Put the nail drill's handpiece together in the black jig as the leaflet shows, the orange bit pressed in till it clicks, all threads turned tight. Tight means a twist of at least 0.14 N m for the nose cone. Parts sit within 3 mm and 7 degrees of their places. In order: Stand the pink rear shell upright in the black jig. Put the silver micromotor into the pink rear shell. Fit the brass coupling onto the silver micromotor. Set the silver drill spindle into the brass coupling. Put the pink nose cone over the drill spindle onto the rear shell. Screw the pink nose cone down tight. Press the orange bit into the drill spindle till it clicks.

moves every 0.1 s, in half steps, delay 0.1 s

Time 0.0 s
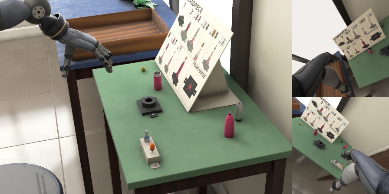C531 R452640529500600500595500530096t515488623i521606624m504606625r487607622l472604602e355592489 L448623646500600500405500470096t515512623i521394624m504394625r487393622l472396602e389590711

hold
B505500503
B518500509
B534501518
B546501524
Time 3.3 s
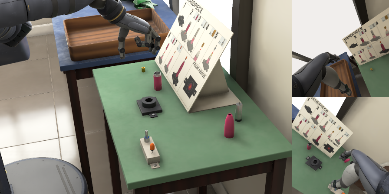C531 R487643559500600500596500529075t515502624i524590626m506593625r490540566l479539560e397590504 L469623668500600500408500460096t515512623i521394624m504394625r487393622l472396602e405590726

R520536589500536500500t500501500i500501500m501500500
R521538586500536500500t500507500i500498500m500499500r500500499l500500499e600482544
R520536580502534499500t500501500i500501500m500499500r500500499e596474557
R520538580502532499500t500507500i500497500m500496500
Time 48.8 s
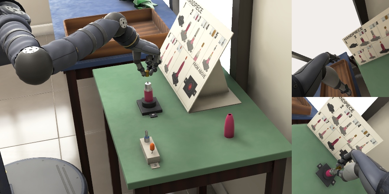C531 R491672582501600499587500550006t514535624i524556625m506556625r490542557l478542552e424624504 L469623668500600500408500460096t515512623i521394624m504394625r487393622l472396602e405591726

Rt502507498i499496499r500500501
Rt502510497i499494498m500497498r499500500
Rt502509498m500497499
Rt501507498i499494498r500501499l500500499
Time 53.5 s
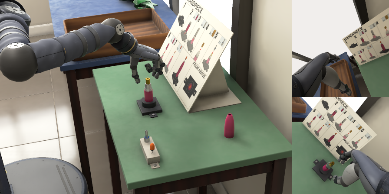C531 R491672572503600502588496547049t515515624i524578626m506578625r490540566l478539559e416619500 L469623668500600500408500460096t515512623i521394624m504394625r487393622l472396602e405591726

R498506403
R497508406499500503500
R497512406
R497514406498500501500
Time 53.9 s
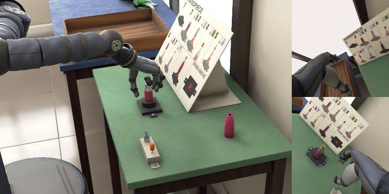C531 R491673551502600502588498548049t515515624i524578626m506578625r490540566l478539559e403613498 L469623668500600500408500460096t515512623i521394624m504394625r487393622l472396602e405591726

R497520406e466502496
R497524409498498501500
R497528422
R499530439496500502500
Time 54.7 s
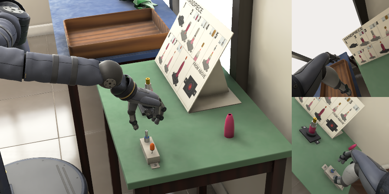C531 R490683524500600500587500549049t515515624i524578626m506578625r490540566l478539559e395614497 L469623668500600500408500460096t515512623i521394624m504394625r487393622l472396602e405591726

hold
hold
hold
R499518503t500507500i500492500m500493500
R499538503t500512500i500487500m500488500
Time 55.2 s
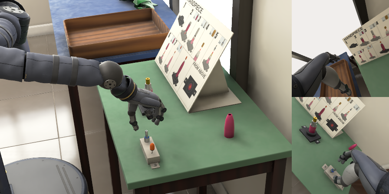C531 R490684524500600500587500549048t515515624i524578626m506578625r490540566l478539559e395614497 L469623668500600500408500460096t515512623i521394624m504394625r487393622l472396602e405591726

R498550501t500512500i500487500m500488500
R498552501t500511500i500486500m500488500
R500538500t500510500i500493500m500490500
R500522500t500509500i500494499m500494500
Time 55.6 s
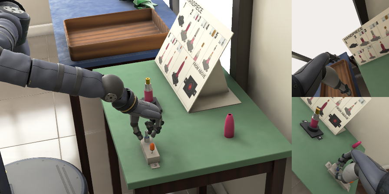C531 R490694524500600500587500549018t515529624i524561626m506563626r490540566l478539559e398615497 L469623668500600500408500460096t515512623i521394624m504394625r487393622l472396602e405591726

Rt500503500m500496500
Rt500501499i499497499m500498499
R500500500t500507497i499495498m500495497r500500498l500500499
Rt501514495i498493498m500493496r500500497l501500497
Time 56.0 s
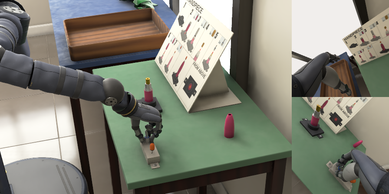C531 R490696524500600500587500549011t515533624i524557625m506558626r490540566l478539559e399616497 L469623668500600500408500460096t515512623i521394624m504394625r487393622l472396602e405591726

Rt501517495i499493498m499493497
Rt501511497i499495499m499495498r500500497l501501497
Rr500500497
R500492500t500509497i499495498l500500498
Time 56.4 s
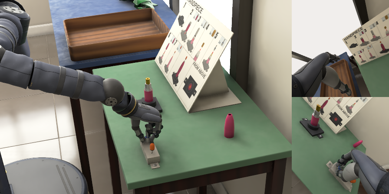C531 R490696524500600500587500549008t516535624i524557625m506558625r490540562l479540556e399616497 L469623668500600500408500460096t515512623i521394624m504394625r487393622l472396602e405591726

R500482500r500500497l500500498
R498464505
R499446514r500501497l500501498
R500434534500502500500
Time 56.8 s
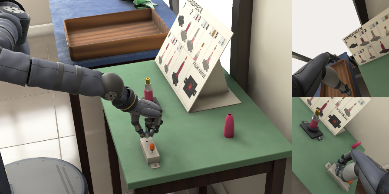C531 R490691525500600500587500549008t515534624i524556625m506558625r491540559l479540553e398615497 L469623668500600500408500460096t515512623i521394624m504394625r487393622l472396602e405591726

R502432555
R503440573r499501498l500501498
R502450585
R502460589e529510503
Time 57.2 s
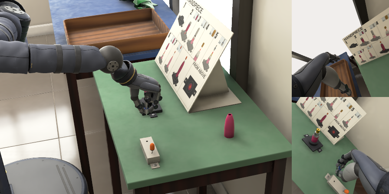C531 R490677538500600500588500548008t515535624i524556625m506558625r490542557l478541551e397612497 L469623668500600500408500460096t515512623i521394624m504394625r487393622l472396602e405591726

R503466591
R504470593r500502500
R503476594
R502482597r500501500
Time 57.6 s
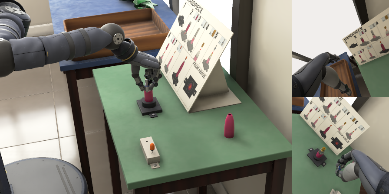C531 R491670558500600500588500548008t515535624i524556625m506558625r490543556l478542551e405614498 L469623668500600500408500460096t515512623i521394624m504394625r487393622l472396602e405591726

R503486594
R503494582500502500500
R502500567
R500506543
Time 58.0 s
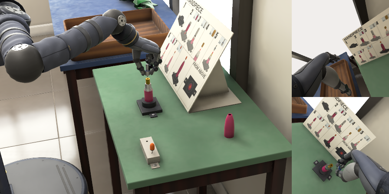C531 R492667577500600499588500547008t515535624i524556625m506558625r490543556l478542551e419621502 L469623668500600500408500460096t515512623i521394624m504394625r487393622l472396602e405591726

R500510521
R499508507
hold
hold
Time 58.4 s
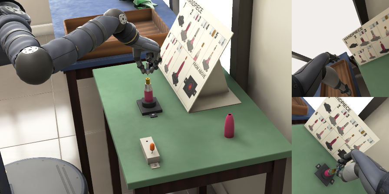C531 R492669581500600500588500547008t515535624i524556625m506558625r490543556l478542551e424624504 L469623668500600500408500460096t515512623i521394624m504394625r487393622l472396602e405591726

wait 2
R499502498
R499506498502500499500
R497510499504500498500
R496510497503500496500
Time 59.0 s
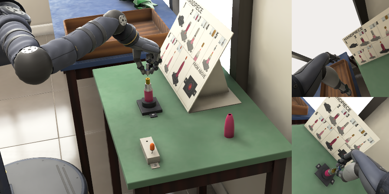C531 R492670581501600501588499548008t515535624i524556625m506558625r490543556l478542551e424623503 L469623668500600500408500460096t515512623i521394624m504394625r487393622l472396602e405591726

R496510497503500496500
R499510498
R500510500
R501510502
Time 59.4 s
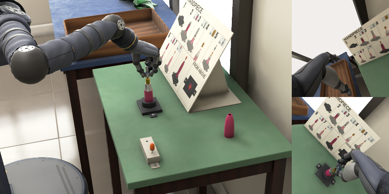C531 R492672581503600502588497547008t515535624i524556625m506558625r490543556l478542551e422622503 L469623668500600500408500460096t515512623i521394624m504394625r487393622l472396602e405591726

R499510503
R498510501
hold
R499504498
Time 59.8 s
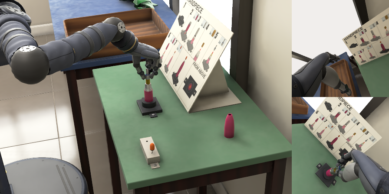C531 R492674581503600502588497548008t515535624i524556625m506558625r490543556l478542551e422622503 L469623668500600500408500460096t515512623i521394624m504394625r487393622l472396602e405591726

Rt499511496i499495498m500494497
Rt500513496i498494498m500493497
Rt500514495i498493498m500492497
Rt500507498i499497499m500496499
R500502500t500499500i501500500m500499500
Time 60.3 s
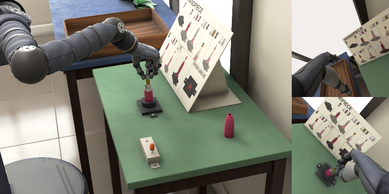C531 R491674581503600502588496548007t515535624i523556625m506558625r490543556l478542551e422622503 L469623668500600500408500460096t515512623i521394624m504394625r487393622l472396602e405591726

Rt500498500i501502500m500501500
Rt500497500i500503500m500503500
Rt500497500i500504500m500504500
Rt500492500i500510500m500509500r500499502l500499501
Rt500484500i500518500m500516500r500500504l500498505
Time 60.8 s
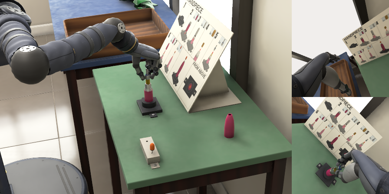C531 R492675581502600502588497547014t515531624i524559625m506561625r490543556l478542551e422623503 L469623668500600500408500460096t515512623i521394624m504394625r487393622l472396602e405591726

Rt500478500i500524500m500522500r500499505l500499504
Rt500482500i500520500m501519500r500499503l501498504
Rr500497504l501499504
Rl501499504
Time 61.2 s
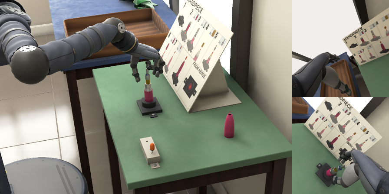C531 R492675581502600502588497547058t515511624i524583625m506583625r490542561l478540555e422623503 L469623668500600500408500460096t515512623i521394624m504394625r487393622l472396602e405591726

Rr500499503
Rr500500502
hold
R500498500r500500502
hold
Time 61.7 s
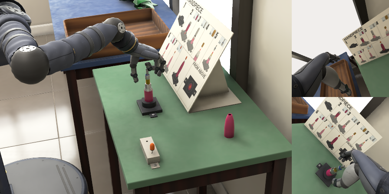C531 R492675581503600502588497547066t515506624i524587625m506587625r490540565l479539559e422623503 L469623668500600500408500460096t515512623i521394624m504394625r487393622l472396602e405591726

R500496500
R500494500
R500486500
R500472500
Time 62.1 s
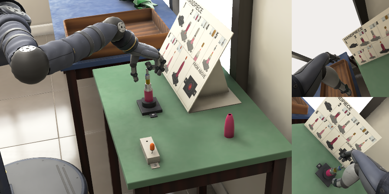C531 R492674581503600502588497547066t515506624i524587625m506587625r490540566l479539559e422622503 L469623668500600500408500460096t515512623i521394624m504394625r487393622l472396602e405591726

R506458494500504500500
R521448484498510501500
R542458468499514503500
R565480452501514502500
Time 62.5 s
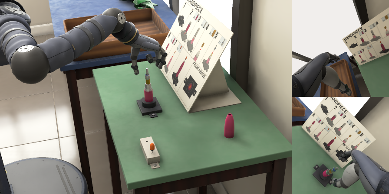C531 R494665579502600501590497544066t515506624i524587625m507587625r490540566l479539559e422622503 L469623668500600500408500460096t515512623i521394624m504394625r487393622l472396602e405591726

R580498441500514500500
R581506439500514500500
R581510439498514501500
R579512440498516501500
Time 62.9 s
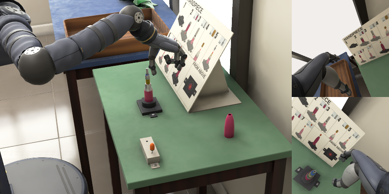C531 R509663567501600502594498534066t515506624i524587625m507587625r490540566l479539559e426625505 L469623668500600500408500460096t515512623i521394624m504394625r487393622l472396602e405591726

R579514440500516500500
R579516440499514498500
R580520441497514499500e538516525
R580522441497516499500
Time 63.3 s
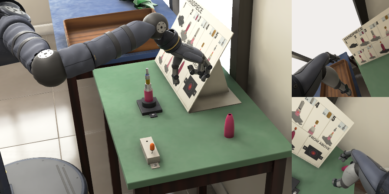C531 R527666554500600502597499524066t515506624i524587625m507587625r490540566l479539559e433629509 L469623668500600500408500460096t515512623i521394624m504394625r487393622l472396602e405591726

R578524442499516498500
R576530443499516498500
R569532447497514499500
R555536459497514499500
